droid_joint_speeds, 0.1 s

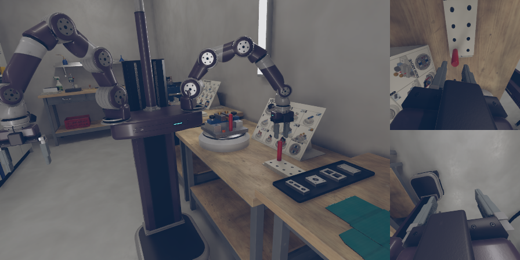R joints 54 14 24 104 0 38 -54, 269 -479 255, 0 0 -100, 0 -100 0, 94. L joints 58 34 31 80 0 35 -73, 291 553 159, 0 0 -100, -27 -96 0, 38. Torso joints 729. Base. Camera 1073 -214 537, -89 35 -30, 39 92 -6

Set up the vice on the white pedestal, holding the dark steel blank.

[0.00, 0.00, 0.00, 0.00, 0.00, 0.00, 0.00, 0.00, 0.04, 0.16, 0.07, -0.06, 0.08, -0.19, -0.15, 0.60, 0.000, 0.000, 0.000, 0.00]
